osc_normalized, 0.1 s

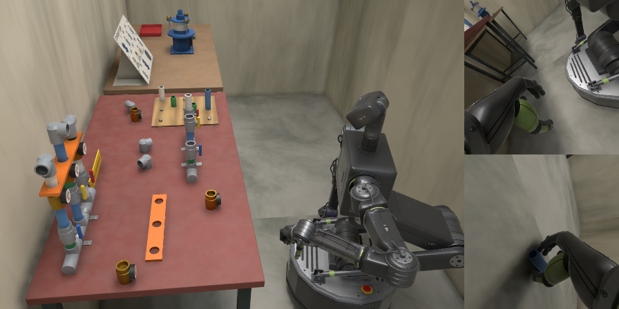R 29 -470 19, -39 -24 -89, 53 -85 -1, 42, tips 15 18 124, 24 75 125, 6 75 125, -10 40 66, -21 40 59. L 267 305 574, -1 0 -100, -30 95 0, 57, tips 15 -11 124, 24 -82 126, 6 -83 125, -10 -40 66, -21 -39 59. Base. Camera 366 1356 1702, 11 -81 -57, -99 -15 2

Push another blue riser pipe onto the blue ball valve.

[0.004, 0.001, 0.004, 0.000, 0.000, 0.000, 0.28, 0.000, 0.028, -0.006, -0.002, -0.019, -0.006, 0.000, -0.012, -0.003, 0.000, -0.001, -0.006, 0.000, 0.000, 0.000, 0.000, 0.000, 0.000, 0.000, 0.000, 0.000, -0.19, 0.000, 0.000, 0.000, 0.000, 0.000, 0.000, 0.000, 0.000, 0.000, 0.000, 0.000, 0.000, 0.000, 0.000, 0.000, 0.000, 0.000, 0.000]
